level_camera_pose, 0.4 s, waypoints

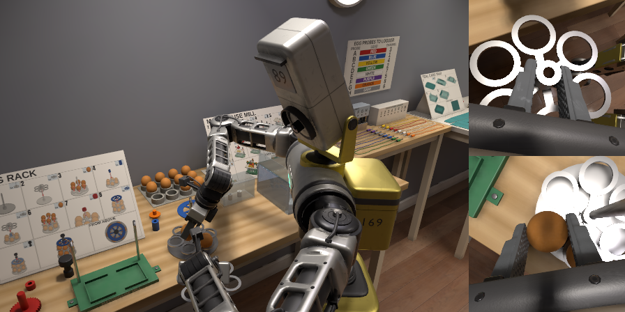R -137 642 885, -46 88 11, 24 0 97, 41. L -62 630 684, 2 70 72, 100 0 -3, 23. Base. Camera 1617, 0 41 91, 100 0 0
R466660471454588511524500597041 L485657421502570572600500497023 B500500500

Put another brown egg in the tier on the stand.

R466669471454588511523500597036 L485657421502570572600500497000
